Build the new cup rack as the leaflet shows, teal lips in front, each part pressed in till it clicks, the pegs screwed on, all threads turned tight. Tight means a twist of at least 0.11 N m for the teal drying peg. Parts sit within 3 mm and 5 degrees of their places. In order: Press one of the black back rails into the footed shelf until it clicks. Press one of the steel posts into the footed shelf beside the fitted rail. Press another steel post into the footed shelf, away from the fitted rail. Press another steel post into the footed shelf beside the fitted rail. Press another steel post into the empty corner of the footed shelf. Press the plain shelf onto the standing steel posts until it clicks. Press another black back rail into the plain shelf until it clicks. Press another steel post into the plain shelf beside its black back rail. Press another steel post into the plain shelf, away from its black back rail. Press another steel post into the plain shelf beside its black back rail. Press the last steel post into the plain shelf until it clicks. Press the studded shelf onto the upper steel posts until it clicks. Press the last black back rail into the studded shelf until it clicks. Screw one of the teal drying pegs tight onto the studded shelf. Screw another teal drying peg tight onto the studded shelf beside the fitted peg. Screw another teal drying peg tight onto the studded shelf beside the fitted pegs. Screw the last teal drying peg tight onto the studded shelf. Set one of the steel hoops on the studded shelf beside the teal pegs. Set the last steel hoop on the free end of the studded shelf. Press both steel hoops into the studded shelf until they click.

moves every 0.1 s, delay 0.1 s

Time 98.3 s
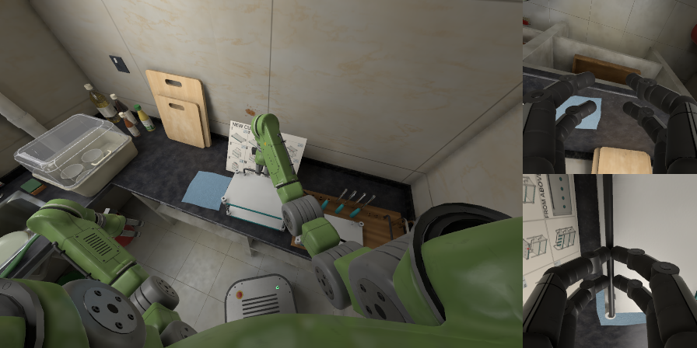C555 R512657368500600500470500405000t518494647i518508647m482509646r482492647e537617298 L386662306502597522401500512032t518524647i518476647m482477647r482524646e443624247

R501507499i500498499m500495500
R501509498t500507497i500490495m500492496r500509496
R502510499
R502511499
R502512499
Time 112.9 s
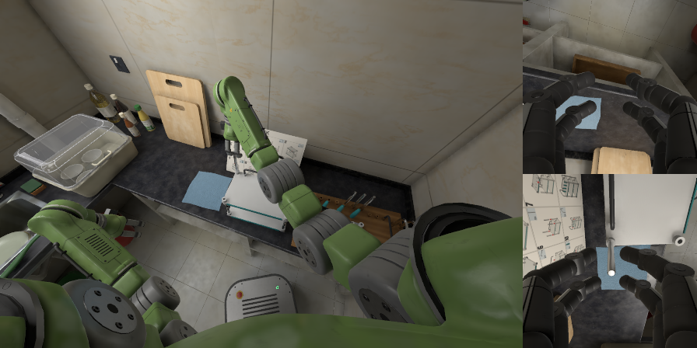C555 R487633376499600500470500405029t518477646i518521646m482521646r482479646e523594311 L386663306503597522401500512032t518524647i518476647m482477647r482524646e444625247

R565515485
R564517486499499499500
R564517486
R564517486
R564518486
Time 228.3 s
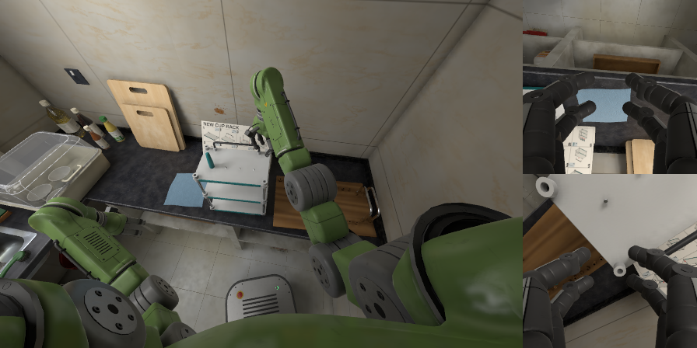C555 R515627373500600500425500566039t518472647i518528647m482528647r482472647e538587303 L386662307502597522401500512032t518524646i518476647m482476646r482524646e443623247

R555540509500474499500
R551543509500474499500 L501499499
R546547509500474500500
R541552508501475500500
R537555508501475500500
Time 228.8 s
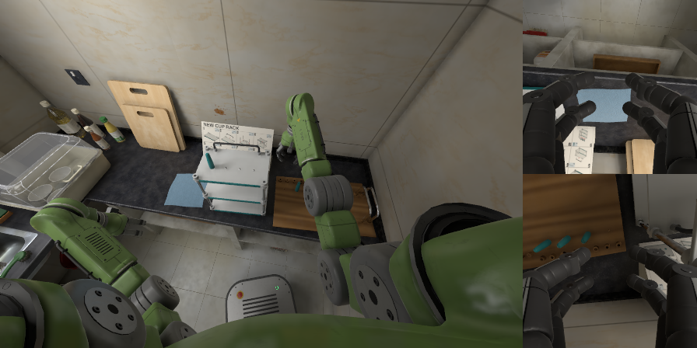C555 R542649378499600499403500524039t518472647i518528647m482528647r482472647e549596302 L386663307502597523401500512032t518524646i518476647m482476646r482524646e443624247

R531558507501475499500e511519507
R525559507501475499500e509516509
R519560506501476500500e507520510 Le499501501
R513557505501478500500
R508545504501483500500
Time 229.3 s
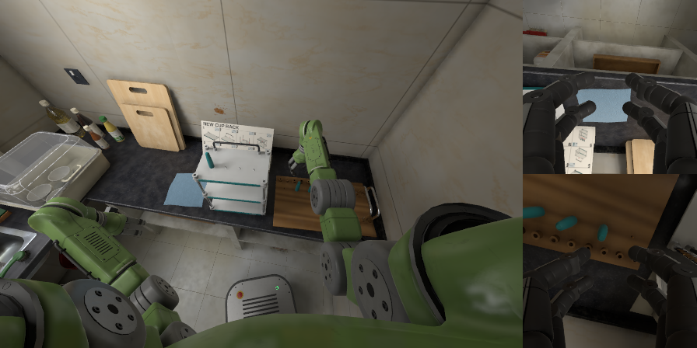C555 R557678382499600499402499479039t518472647i518528647m482528647r482472647e555605306 L386661307502597523401499512032t518524646i518476647m482476646r482524646e443623247

R504532502501488500500
R501517501501493500500
hold
hold
hold
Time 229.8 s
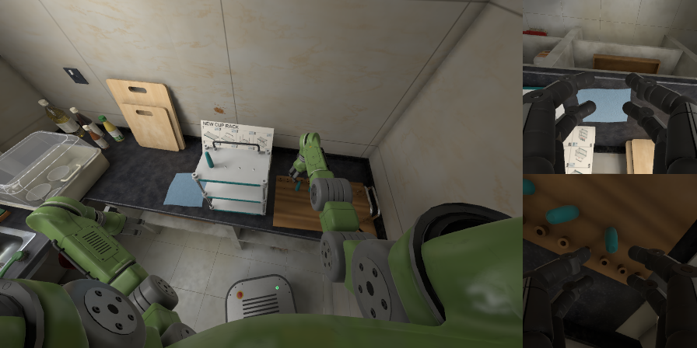C555 R560692383499600499408499461040t518472647i518528647m482528647r482472647e557609309 L386660307502597522401499512032t518524646i518476647m482476646r482524646e443622247

hold
hold
hold
R500500500
hold
hold
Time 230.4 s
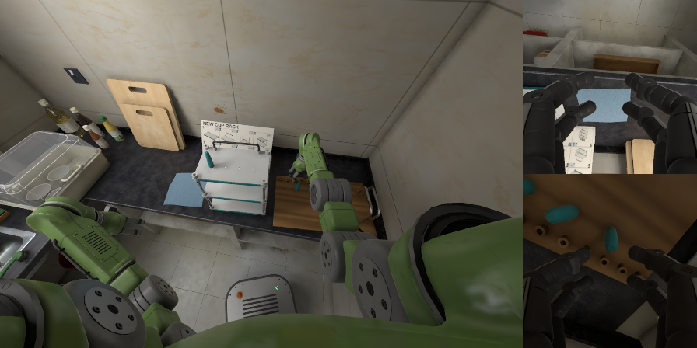C555 R560692384500600499408499461040t518472647i518528647m482528647r482472647e557609309 L386661307502597522401500512032t518524646i518476647m482476646r482524646e443622247

R500499498
hold
R500501499t500505500i500495500m500495500r500505500
R500507499m500494500
R500512498501500499500t500505500i500495500r500505500
R500513498t500505500i500495500m500494500r500505500
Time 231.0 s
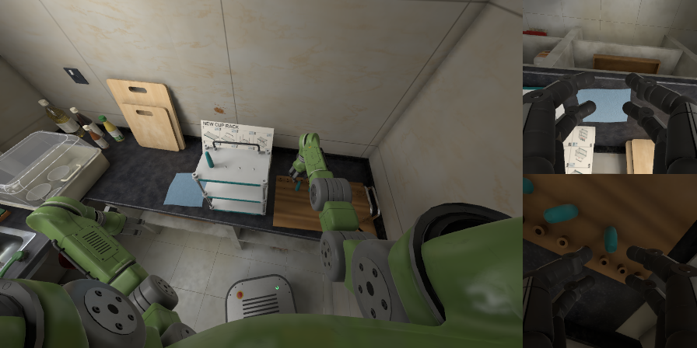C555 R560693384500600499408499461033t518476647i518525647m482524647r482475647e556609310 L386661307502597523401500512032t518524646i518476647m482476646r482524646e443622247

R500512499t500505500i500495500m500494500r500505500
R500510499t500505500i500495500m500494500r500505500
R500507499t500505500i500495500m500494500r500505500
Rt500505500i500495500m500494500r500505500
R501500499t500505500i500495500m500494500r500505500
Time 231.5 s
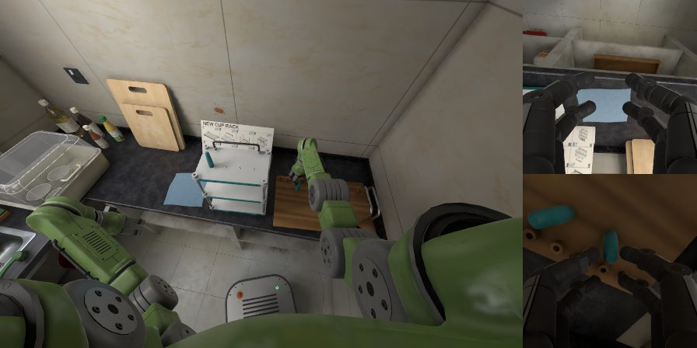C555 R559700383500600500408500461019t518483647i518518647m482516647r482482647e556611311 L386661307502597522401500512032t518524646i518476647m482476646r482524646e443622247

Rt500505500i500495500r500505500
Rt501500500i500499500r500505500
Rt500504498i500493497m500494497r500505498
Rt500507497i500488495m500490495r500509496
Rt500511495i500484493m500486493r500512494
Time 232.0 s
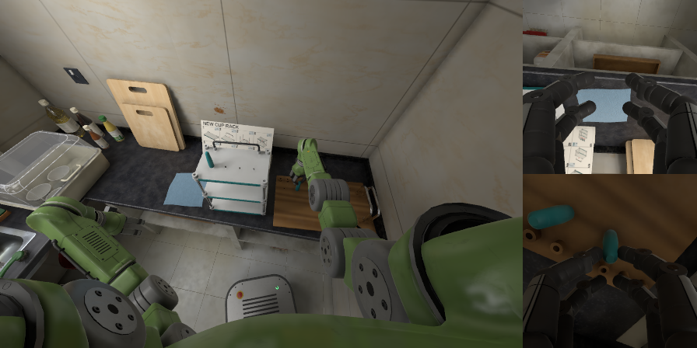C555 R560700384500600500408500461013t519486647i518515647m482510647r482489647e556611311 L386661307502597523401500512032t518524646i518476647m482476646r482524646e443622247

Rm500490495
Rt500511496i500484494m500491496r500509496
hold
R500497499t500510496i500486495m500493497r500507497
R500493499t500509496i500487495r500506497
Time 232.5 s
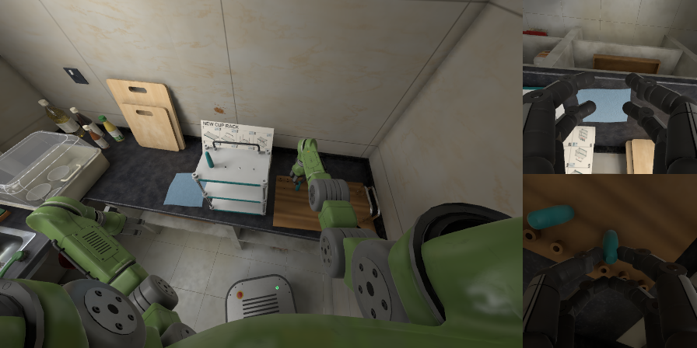C555 R560700384500600500408500461011t518487647i518514647m482504644r482493644e556611310 L386661307502597522401500512032t518524646i518476647m482476646r482524646e443622247

R500487499m500494498r500506498
R500481499500499500500t500508497i500488495m500495498r500505498
R499473500500494500500
R494461502500483500500r500505498
R488450504500473500500t500508497i500489496e495484501
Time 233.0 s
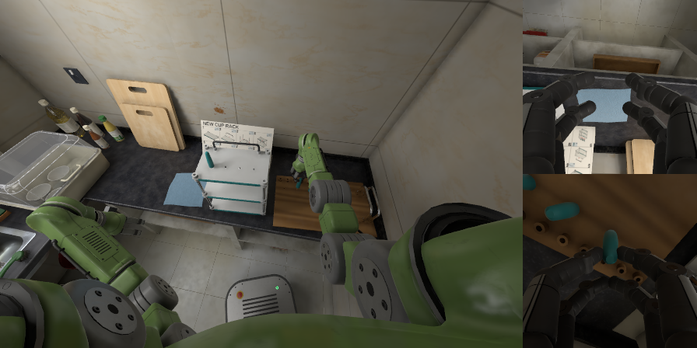C555 R559690384501600500411501455011t519487647i518514647m482504644r482492645e556610309 L386661307502597522401500512032t518524646i518476647m482476646r482524646e443622247

R482444506499467500500m500496498e492481505
R476442509499464500500e490478509
R471443510499463500500e487476513
R468444511499463500500r500504498e486474514
R467446510499463500500e485471515 Le500501500
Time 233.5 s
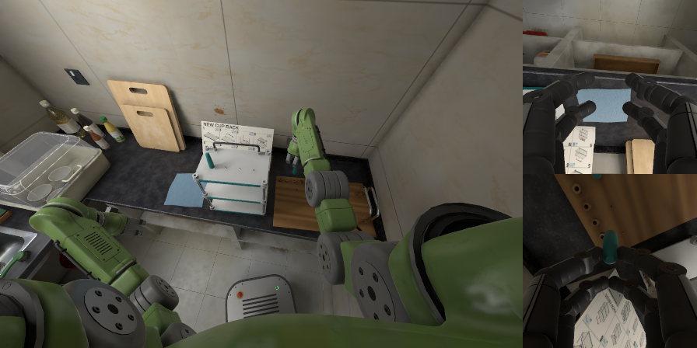C555 R547663389501600500453500412011t519487647i518514647m482505644r482492645e552601310 L386662307502597522401500512032t518524646i518476647m482476646r482524646e443623247

R465447509500462501500e483472516
R463448508500462501500e482474517
R462449507500462500500e480471517
R460451506500462500500e479468517
R459453505500462500500e478468516
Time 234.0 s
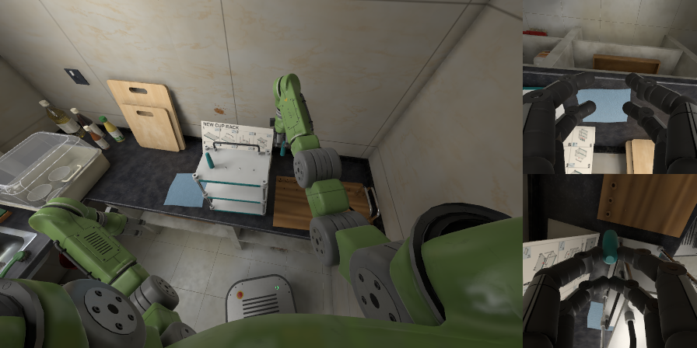C555 R528636394500600500518500402011t519487647i518514647m482505644r482492644e543587318 L386662307502597522401499512032t518524646i518476647m482476646r482524646e443623247

R457454503500462501500e476469515
R455456500500462501500e475469512
R454458496500462500500e474466508 Le499501501
R452462491500461500500e473469504
R450467485500461501500e472476499 Le499501501
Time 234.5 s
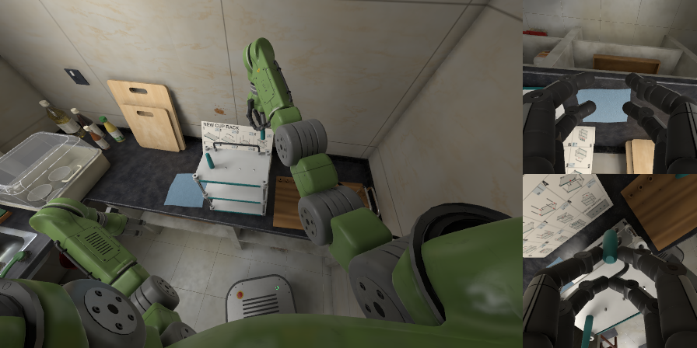C555 R505614395500600500577500436011t519487647i518514647m482505644r482492644e530571323 L386662307502597522401500512032t518524646i518476647m482476646r482524646e443623247

R450475477500461501500e473484493 Le499502501
R453486468501461501500e475497485
R459500459501461500500e480508477
R468514452500461500500e486522471 Le499498501
R478523450499461500500i501489496e493528469
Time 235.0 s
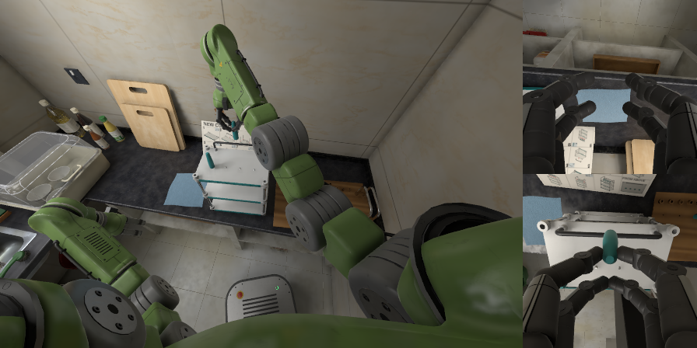C555 R480606380500600501600500501011t519487647i518514647m482505644r482492644e518564317 L386662307502597522401500512032t518524646i518476647m482476646r482524646e443624247

R487529453499463501500i501489496e500531469 Le499499501
R494530459499468500500i501489496
R498524470500476500500i501489496
R500515481499484500500i501489496
R501507492i501489496
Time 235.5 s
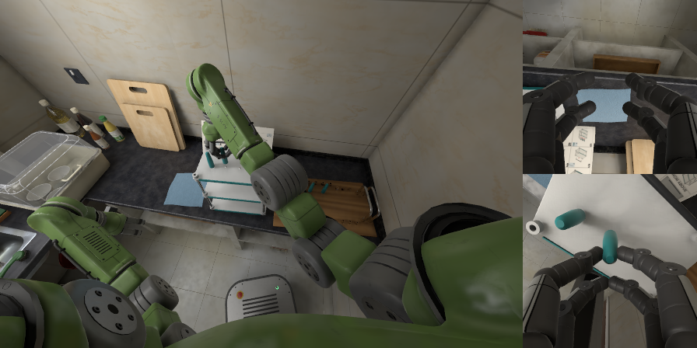C555 R473619361500600501584500554011t519487647i518514647m482505644r482492644e517578302 L386661307502597523401500512032t518524646i518476647m482476646r482524646e443623247

R501502498499498500500i501489496
Ri501489496
R502499499i502489496
R503499499500497500500i502489496
R504500499500490500500i502490496
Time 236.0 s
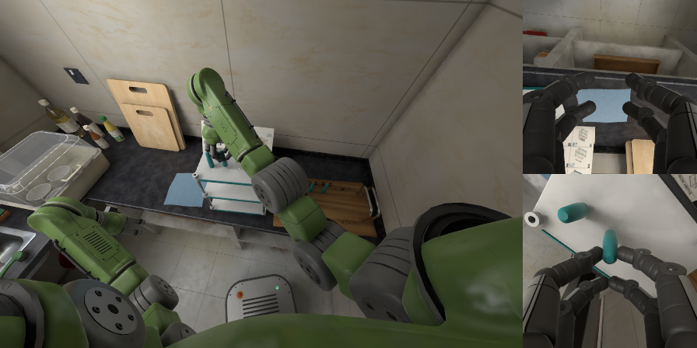C555 R473620360500600500582500558011t519487647i518514647m482505644r482492644e518579300 L387661307502597522401500512032t518524646i518476647m482476646r482524646e443623247

R504502500500484501500i502490496
R504504501499483501500i502489496
R504504502500486500500i502489496
R502504501500492500500i502489496
R502505499i502489496
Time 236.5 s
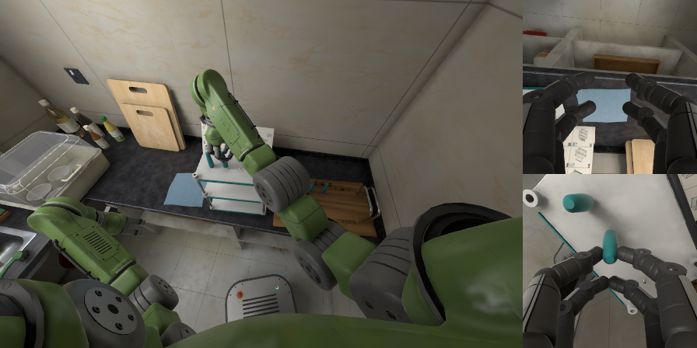C555 R474622361500600499565501576011t519487647i518514647m482505644r482492644e519579300 L386661307502597522401500512032t518524646i518476647m482476646r482524646e443623247

R502505498i502489496
R502504498i502489496
Ri502489496
Ri502489496
Ri502489496
R501501499i502489496
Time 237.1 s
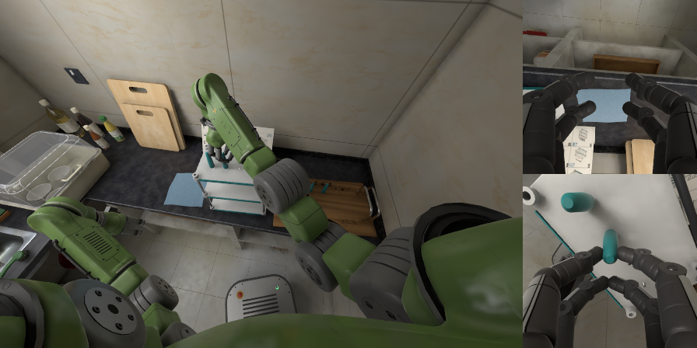C555 R474624361499600499564501576011t519487647i518514647m482505644r482492644e519580300 L386661307502597523401500512032t518524646i518476647m482476646r482524646e443623247

Ri502489496
Ri502489496
R501500498500508500500t500511495i502485494m500491496r500509496
R499500497500524500500t500514493i502480491m500487493r500513493
R497500495500540500500i502480491r500514493
R495499495500552500500i502479491m500487494
R493499496500559500500i502480491m500487494
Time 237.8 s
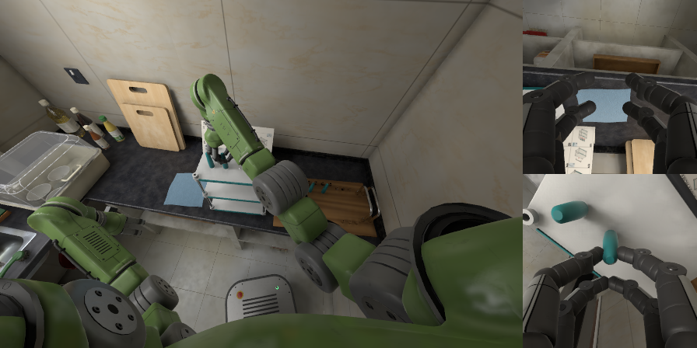C555 R473624360499600499585501553010t518488646i518514646m482504644r482493644e518582300 L386661307502597522401500512032t518524646i518476647m482476646r482524646e443623247

R492499498500561500500i502480491e493503503
R492499500500561500500i502480491e494497503
R493499502500562500500i502479491e494496503
R494499503501562500500i502480491e494498504
R495499505501561500500i502480491e494498505
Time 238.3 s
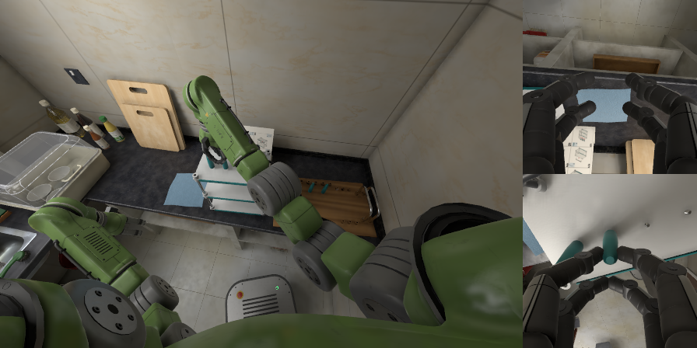C555 R469624360499600500587501450010t518488646i518514646m482504644r482493644e515584301 L386661307502597523401500512032t518524646i518476647m482476646r482524646e443623247

R497499506500561500500t500514494i502480491e494499508 Le499500501
R498499507500561501500i502480491e495499508 Le499498501
R500499508501562501500i502480491e496500508 Le499497501
R502499507501562500500i502480491e497500508 Le499497501
R504499507500562500500i502480491e498498507
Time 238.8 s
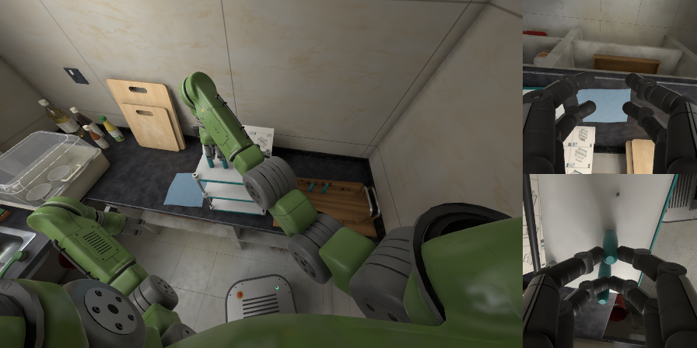C555 R467624364500600501495501400010t518488646i518514646m482504644r482493644e512583304 L386661307502597522401500512032t518524646i518476647m482476646r482524646e443622247

R506499507500561500500i503480491e500500507 Le499498501
R507499505500561500500i503480492e501499505
R509499504501561500500i503480492e503500504
R510499502501561500500i503480492e504499502
R510500500500562500500i503480491e505497501 Le498503502
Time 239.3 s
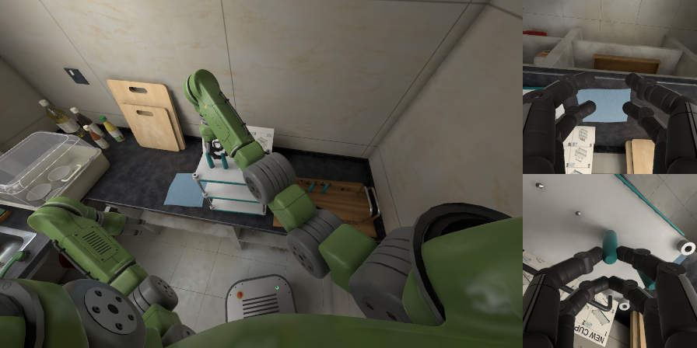C555 R469624367501600500409501459010t518487646i518514647m482504644r482493644e513583307 L386661307502597523401500512032t518524646i518476647m482476646r482524646e444621247

R510500498500562500500i503480491e506497499
R510499497500561500500i503480491e506501498
R509499495500561500500i503480491e506503497
R508500493500561500500i503480491e506504497
R507500491500561500500i503480491e505504495
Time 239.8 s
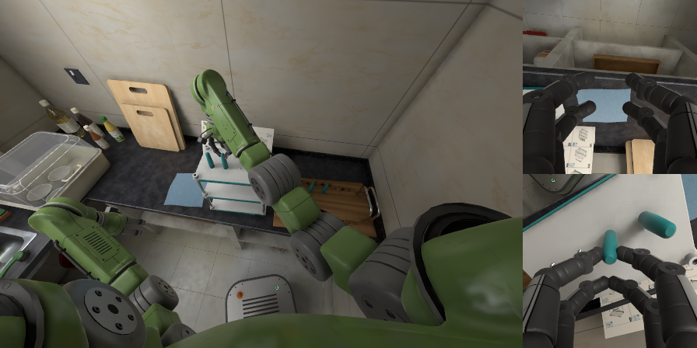C555 R474624367501600499422501563010t518487646i518513647m482504644r482493644e516583306 L386662307502597522401500512032t518524646i518476647m482476646r482524646e443622247

R505499491500561500500i503480491e504505495
R503499491500558500500i503480491e502507495
R502500491500551500500i503480491e500510497 Le499501501
R501500493500538500500i503480491
R501499496500519500500i503480491
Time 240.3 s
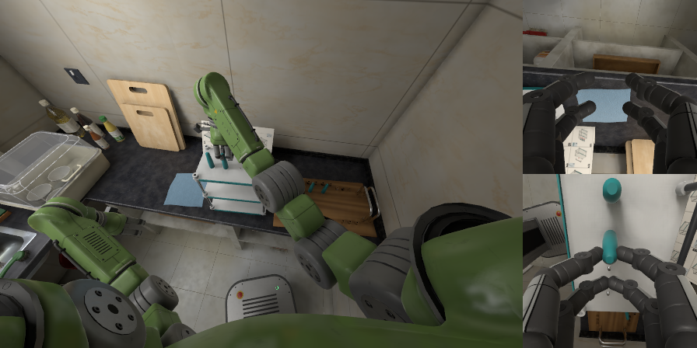C555 R475624363499600499515501599010t518487646i518514647m482504644r482493644e518586303 L386661307502597522401500512032t518524646i518476647m482476646r482524646e443622247

Ri503480491
Rt500511496i503486494m500493497r500508497
R502499499500500500500t500507497i503491496m500498499r500503499
Ri503491497
Rt500504498i502495498m500498499r500502499
R502500499500499500500t500501500i500499500m500499500r500501500
R502499500500491500500t500499500i500501500m500500499r500499500
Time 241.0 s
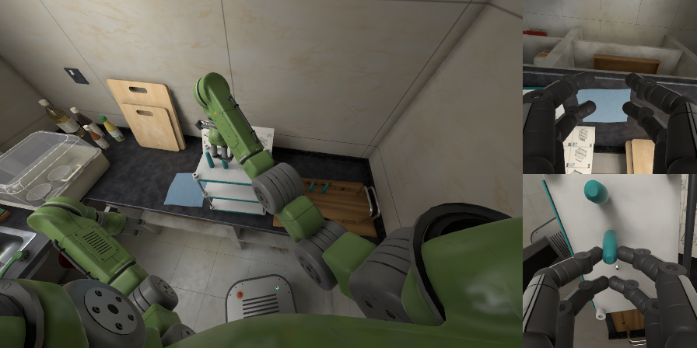C555 R475624362499600499531501595012t518487647i518514647m482505644r482492645e518588303 L387661307502597523401500512032t518524646i518476647m482476646r482524646e444622247

R502497502500475500500t500499500i500501500m500501500
R502496505500459500500t500498500i500501500m500502500r500498500
R502495507500448501500t500497500i500502500m500503500r500498500
R500494507500442501500t500496500i500504500m500509501r500495501
R498494507501439501500i500503500m500510502r500494501
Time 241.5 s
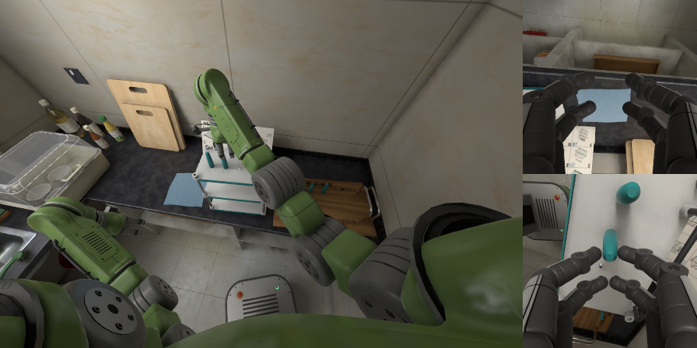C555 R475622365500600499469501595017t518483647i518517647m482507644r482489645e517583304 L386661307502597522401500512032t518524646i518476647m482476646r482524646e443622247

R496495506501438501500t500499500i500501500m500509502r500494502
R494497504501439501500r500495501e495490505
R493497503501439500500m500503501e493496506 Le499499501
R493498501500439500500e493499504
R492498499500438500500e493497502
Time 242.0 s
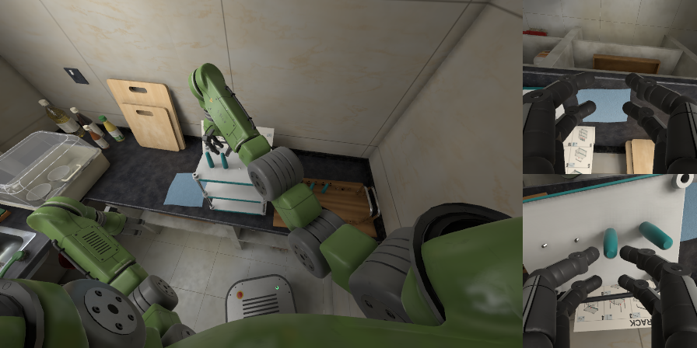C555 R472621368500600500401500516021t518482647i518519647m482517647r482482646e516577306 L386661307502597523401500512032t518524646i518476647m482476646r482524646e443621247

R492499496500438500500m500501500e494498500
R493499495500438501500e495500498
R495499493500439501500e496501497
R496499492500439500500e497502496
R497499490500439500500e498502495
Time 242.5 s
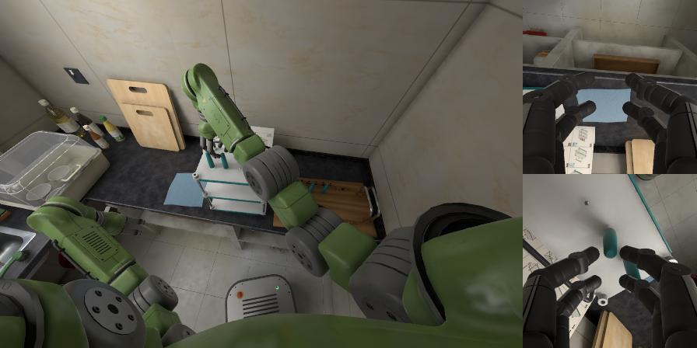C555 R468621366500600500442500419021t518482647i518519647m482518647r482482646e513576306 L387661307502597523401500512032t518524646i518476647m482476646r482524646e444621247

R499499490500438500500e499502494
R501499490500438500500e501502493
R503500490500439500500e502502493
R505499490500439500500e504503493
R507499491500438500500e504504495
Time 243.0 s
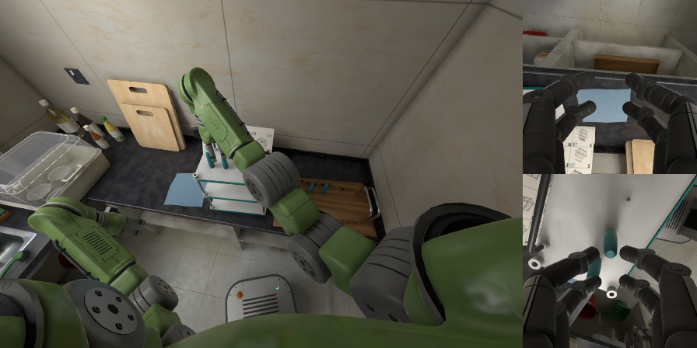C555 R467621362500600500546500411021t518482647i518519647m482518647r482482646e513578303 L387662307502597522401500512032t518524646i518476647m482476646r482524646e444622247

R509499492499438500500e505504496
R510500494499439500500e505503497
R510501497500439500500e506502497
R510502498500438500500e506502498 Le498503502
R511503500500438500500e506501499
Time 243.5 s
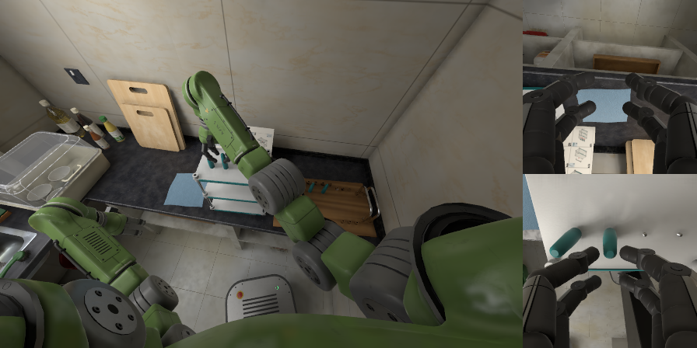C555 R471622359500600500600500501021t518482647i518519647m482518647r482482646e516580300 L386662307502597522401500512032t518524646i518476647m482476646r482524646e444622247

R510505502500442500500e505502500
R508504503500449500500e503500502
R506504502499462500500e502499502
R504501501500481500500
hold
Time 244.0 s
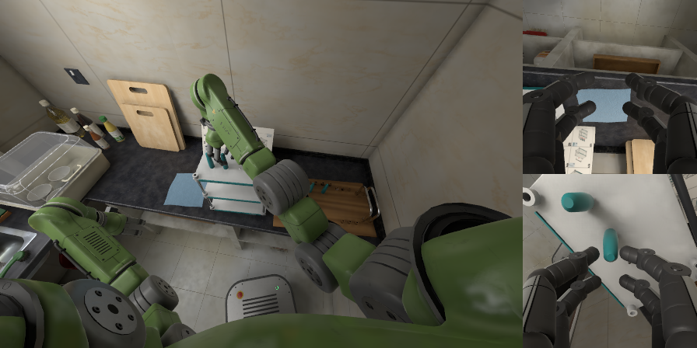C555 R475624360500600500563500578021t518482647i518519647m482518647r482482646e519581300 L386662307502597522401500512032t518524646i518476647m482476646r482524646e443622247

hold
R501499499500500500500
hold
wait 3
R502499498
R503499498
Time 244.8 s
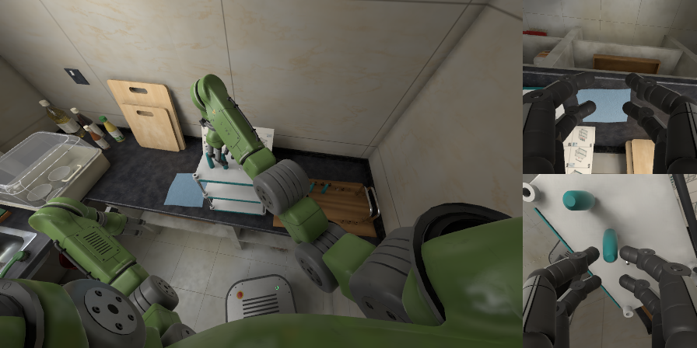C555 R475624360500600500562500578021t518482647i518519647m482518647r482482646e519580300 L386662307502597522401500512032t518524646i518476647m482476646r482524646e443622247

hold
hold
hold
Rt500506500i500494500m500495500r500505500
R501499499500501500500
R501499498500502500500t500506500i500494500m500495500
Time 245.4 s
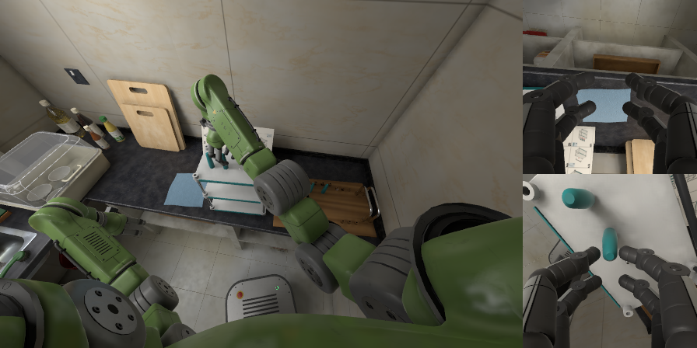C555 R475624360500600500562500578016t518484647i518516647m482517647r482484647e519581299 L386662307502597522401500512032t518524646i518476647m482476646r482524646e443622247

R501499498500502501500t500502500i500497499m500499500r500501500
R501500498500503501500t500506497i500490496m500493497r500507497
R501500498500506500500t500511495i500482492m500486494r500514494
R499499497500519500500t500514493i500478489m500482491r500518491
R497499496500535500500r500513494
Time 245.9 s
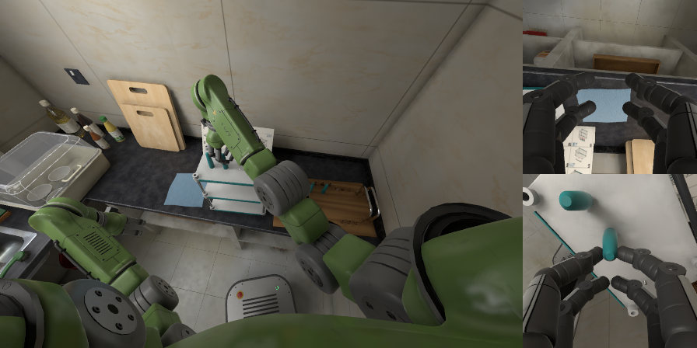C555 R475624360500600500569500573011t518487647i518514647m482506644r482494643e519581299 L386662307502597522401500512032t518524646i518476647m482476646r482524646e443622247

R494499496500548500500t500514494i500478490m500488495r500511495
R493499496501556500500
R492499498501560500500e493505504
R492499501500561500500e493499504
R493499503500561500500e493496505
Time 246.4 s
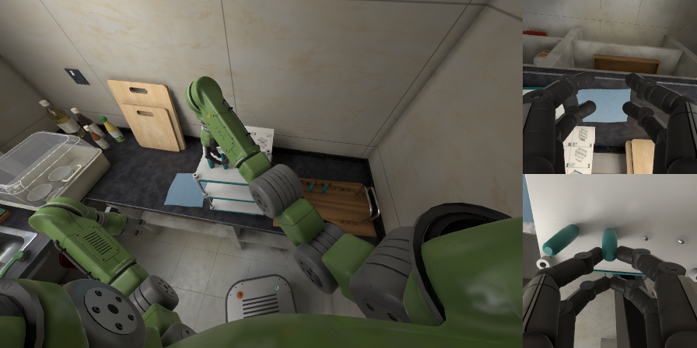C555 R471624359500600500599500489010t518488646i518513647m482505644r482494643e516585300 L386662307502597523401500512032t518524646i518476647m482476646r482524646e443622247

R494499504500561500500e494497505
R496499506500562500500e494497506
R498499508501561500500e495497507
R500499508501561500500e496497508
R502499509500561500500e497497508 Le499500501
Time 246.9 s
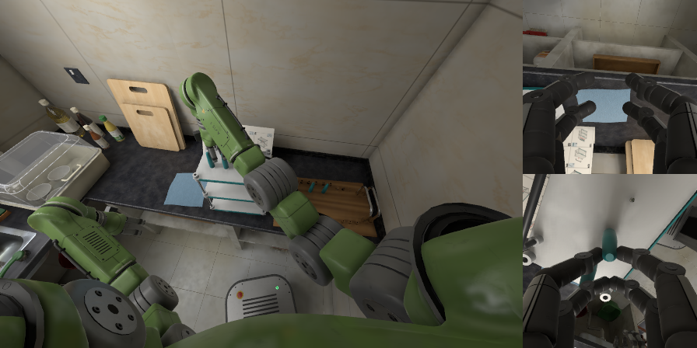C555 R467623362500600500535500406010t518487647i518513647m482505644r482494643e514583303 L387661307502597522401500512032t518524646i518476647m482476646r482524646e444622247

R505499509500562500500
R507499508500562500500e499499507
R509499507500561500500e501497505
R510499505500561500500e502499504
R512499503500561500500e503500503
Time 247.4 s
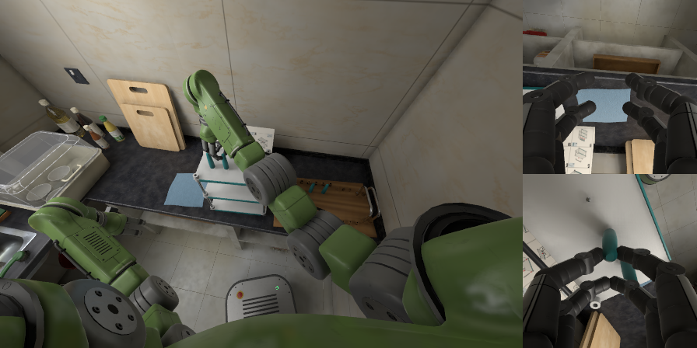C555 R469624366500600500433500426010t517488647i518514647m482505644r482494643e514582306 L387662307503597522401500512032t518524646i518476647m482476646r482524646e444622246

R513499501500562500500e504500502
R513499499500562499500e504501501
R513499497500561499500e505501500
R512499495500561500500e506501498
R511499493500561500500i499478490m500489494e506501496 Le498503502
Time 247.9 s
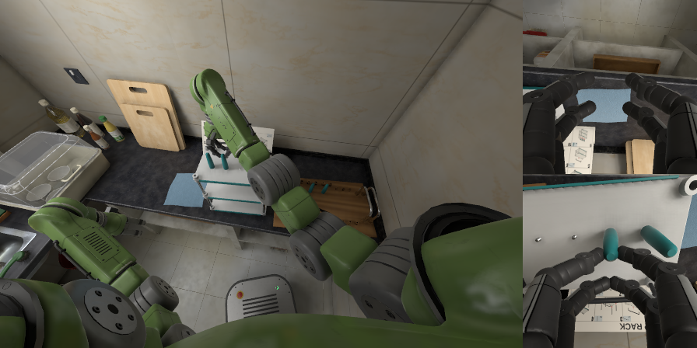C555 R473624367500600500404500527010t518488646i518514647m482505644r482494643e516584306 L387662307502597522401500512032t518524646i518476647m482476646r482524646e444622246

R510499491500561500500i499478490e505501495
R508499490500561500500i498478490e504502496
R505499489500561500500t501513494i498478490e503502495
R504499489500559500500i498478490e502504495
R502499490500553500500i498478490e500505496
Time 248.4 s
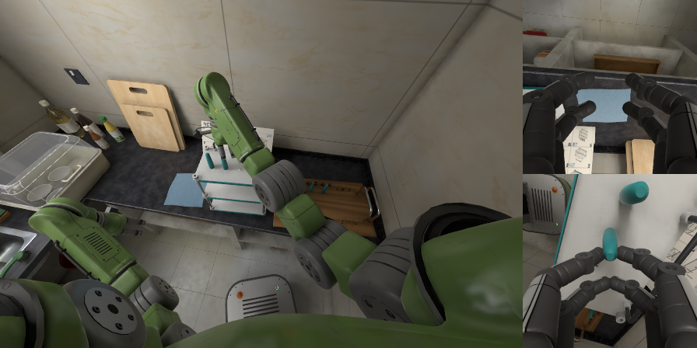C555 R476625364500600500480500598010t518488646i518514647m482505643r482494643e518585303 L386662307502597522401500512032t518524646i518476647m482476646r482524646e443623247

R500499492500544500500i498478490
R500499495500527500500i498478490
Ri498478490
Ri498478490
Rt500512495i498481491m500492496r500509496
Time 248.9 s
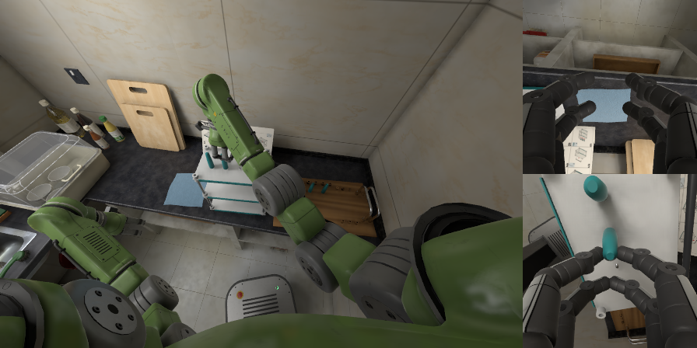C555 R476624362500600500531500595010t518488647i518514647m482505643r482494643e518587302 L386661307502597522401500512032t518524646i518476647m482476646r482524646e443622247

Rt500507497i499488495m500496498r500504498
Rt500503499i500496499m500498500r500502500
R502499499500496501500t501500500i500501500m500500499r500499500
R502498501500482501500t500499500i500501500m500501500r500499500
R502496504500466500500t500498500i500501500m500501500r500498500
R501494507500451500500t500498500i500502500m500502500r500498500
R500494507500443500500t500496499i500504499m500506500r500495500
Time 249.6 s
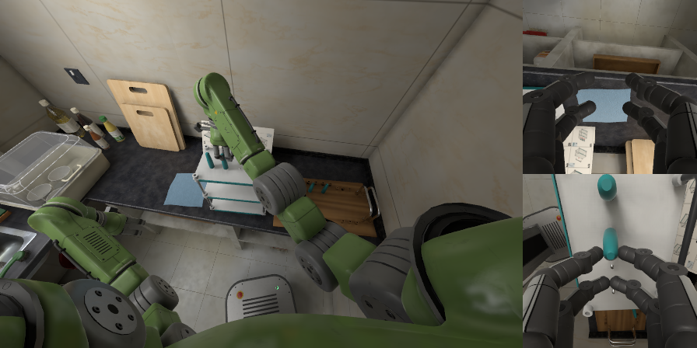C555 R476623363500600500507500600014t518486647i518516648m482507644r482492644e518585302 L386661307502597522401500512032t518524646i518476647m482476646r482524646e443622247

R498495507500439500500i500503499m500508501r500493501
R497496506500439500500i500501499m500508502r500493502e496487506
R495496505500439500500t500499500m500506502r500494502e494492506
R493497504500438500500m500504502e493495506
R492498502500438500500e493497505
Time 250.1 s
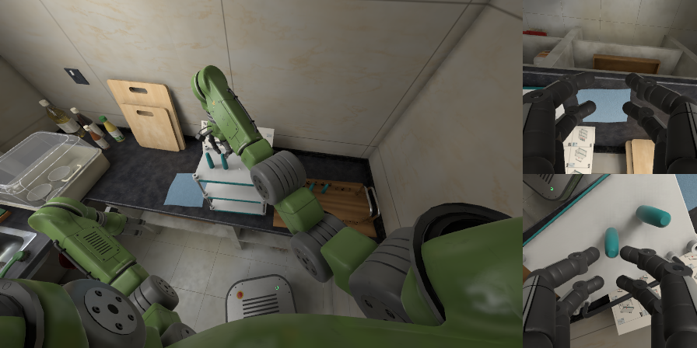C555 R474621367500600500416500555021t518482646i518519646m482516645r482484645e517578305 L386662307502597523401500512032t518524646i518476647m482476646r482524646e443623247

R492499500500438501500e494498503
R493499497500439501500m500501500e494499501
R493499495500439500500r500499501e494499500
R494499494500438500500e495500499
R495499493500438500500e496499497
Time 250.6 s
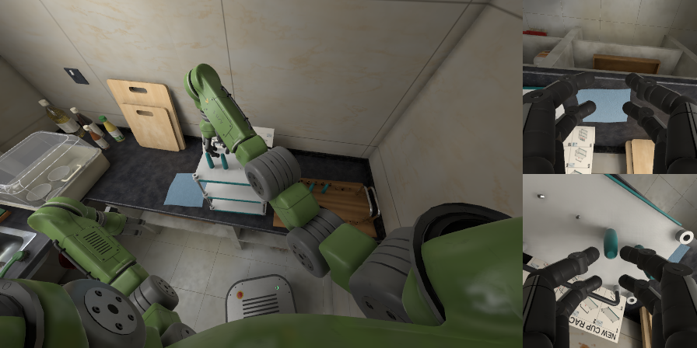C555 R469621367500600500414500449021t518482646i518519646m482518647r482482646e514577306 L387661307502597522401500512032t518524646i518476647m482476646r482524646e443622247

R496499491500439500500e498500495
R498499490500439500500e499502494
R500500490500438500500e500504495
R502499490500438501500e502504494
R505499490500439500500e503504495
